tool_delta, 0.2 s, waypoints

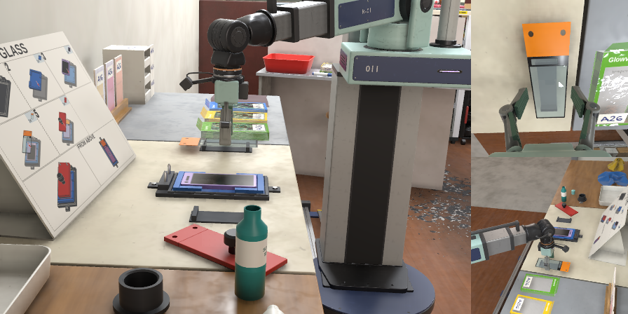R -13 350 1292, 0 100 0, 3 0 100, 76. Camera 381, 1 29 96, 100 -2 0

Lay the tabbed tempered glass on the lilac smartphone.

R500500507500500500500
